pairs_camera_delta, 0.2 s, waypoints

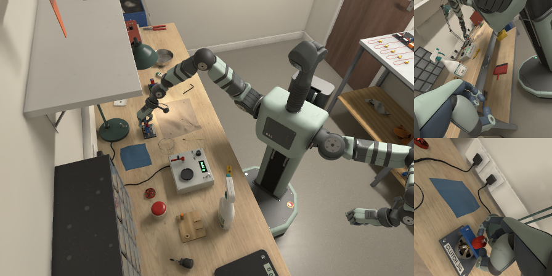R -312 -70 1393, -2 61 79, -88 36 -30, 5, tips 5 27 90, 25 51 92, 6 38 59, -9 35 53. L 564 319 1035, -2 61 79, 94 29 -20, 6, tips 14 -26 90, 15 -53 92, 5 -36 63, -9 -34 56. Base. Camera 1115, 2 -62 -79

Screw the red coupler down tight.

R: position x=+0 y=+0 z=+0 grip=-5 thumb thumb_x=+7 thumb_y=+11 thumb_z=-3 index index_x=-6 index_y=-11 index_z=-4 middle middle_x=+0 middle_y=+0 middle_z=-1 ring ring_x=+0 ring_y=+0 ring_z=+0 | L: position x=+0 y=+0 z=+0 grip=-1 thumb thumb_x=+0 thumb_y=+0 thumb_z=+0 index index_x=+0 index_y=+0 index_z=+0 middle middle_x=+0 middle_y=+0 middle_z=-1 ring ring_x=+0 ring_y=+0 ring_z=+0 | base forward=+0 left=+0 turn_left=+0.0
